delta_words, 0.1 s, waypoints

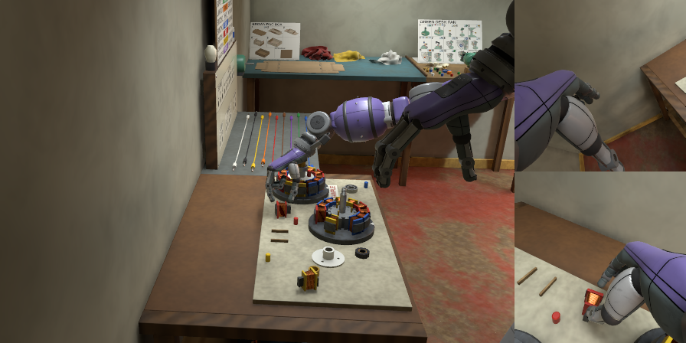R 71 616 1262, -2 94 -35, -100 -3 -4, 20, tips 15 22 124, 15 72 125, 6 43 74, -10 40 66. L 225 269 628, 0 100 0, 100 0 0, 96, tips 15 12 123, 21 -106 124, 4 -106 125, -13 -107 122. Base. Camera 684, 0 39 92, 100 -1 0

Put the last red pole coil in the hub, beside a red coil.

R down 9 near 1 tipaway 0 close 8t500505500i500494500m500501499r500500500 L left 1 away 1 B500500500
